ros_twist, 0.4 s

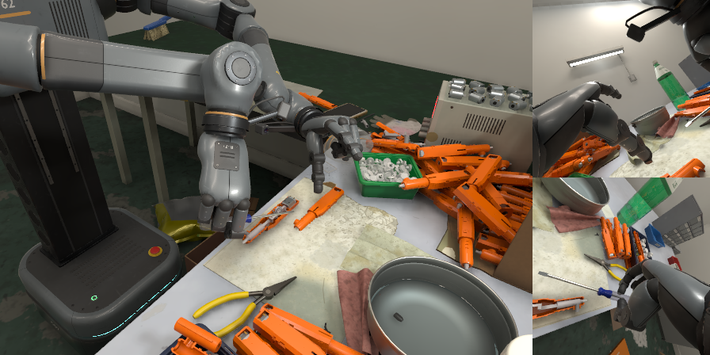R 676 -96 822, -23 -10 -97, 70 -71 -9, 0, tips 17 34 107, 25 56 109, 6 45 64, -14 43 56. L 774 103 852, 69 -49 -53, -52 18 -84, 73, tips 33 14 121, 30 -110 121, 6 -40 65, -13 -38 59. Camera 956 -388 1192, -46 67 -57, 82 58 2

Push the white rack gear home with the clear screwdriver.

right_twist: {linear: {x: -0.079, y: 0.020, z: 0.014}, angular: {x: 0.01, y: 0.56, z: -0.22}}
right_gripper: {position: 0.000}
right_thumb: {thumb_x: 0.000, thumb_y: 0.000, thumb_z: 0.000}
right_index: {index_x: 0.000, index_y: 0.000, index_z: 0.000}
right_middle: {middle_x: 0.000, middle_y: 0.000, middle_z: 0.000}
right_ring: {ring_x: 0.000, ring_y: 0.000, ring_z: 0.000}
left_twist: {linear: {x: 0.000, y: 0.000, z: 0.000}, angular: {x: 0.00, y: 0.00, z: 0.00}}
left_gripper: {position: 0.073}
left_thumb: {thumb_x: 0.000, thumb_y: 0.000, thumb_z: 0.000}
left_index: {index_x: 0.000, index_y: 0.000, index_z: 0.000}
left_middle: {middle_x: 0.000, middle_y: 0.000, middle_z: 0.000}
left_ring: {ring_x: 0.000, ring_y: 0.000, ring_z: 0.000}
